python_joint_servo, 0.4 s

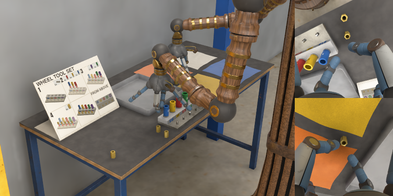R joints 39 49 -83 70 49 -82 -37, 737 -247 79, 0 0 -100, 39 92 0, 34, tips 0 -27 179, 144 0 160, 0 26 179, -144 0 160. L joints -81 -12 70 116 12 -111 -52, 498 226 130, 0 0 -100, -38 93 0, 33, tips 0 27 179, 145 0 159, 0 -26 178, -146 0 158. Torso joints 602. Base. Camera -614 1698 1166, 55 -69 -47, -78 -63 0
right.servo_j([0.688, 0.852, -1.444, 1.215, 0.853, -1.432, -0.637])
right.gripper.move(0.034)
right.move_thumb(0.000, -0.027, 0.179)
right.move_index(0.144, 0.000, 0.160)
right.move_middle(0.000, 0.026, 0.179)
right.move_ring(-0.144, 0.000, 0.160)
left.servo_j([-1.414, -0.207, 1.228, 2.028, 0.205, -1.946, -0.915])
left.gripper.move(0.033)
left.move_thumb(0.000, 0.027, 0.179)
left.move_index(0.145, 0.000, 0.159)
left.move_middle(0.000, -0.026, 0.178)
left.move_ring(-0.146, 0.000, 0.158)
torso.move(0.602)
base.move(0.000, 0.000, 0.000)

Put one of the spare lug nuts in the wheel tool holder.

right.servo_j([0.686, 0.848, -1.444, 1.206, 0.850, -1.424, -0.641])
right.move_index(0.147, 0.000, 0.157)
right.move_middle(0.000, 0.026, 0.178)
right.move_ring(-0.147, 0.000, 0.157)
left.servo_j([-1.389, -0.245, 1.207, 2.007, 0.239, -1.907, -0.944])
left.move_thumb(0.000, 0.026, 0.179)
left.move_index(0.146, 0.000, 0.158)
left.move_middle(0.000, -0.027, 0.178)
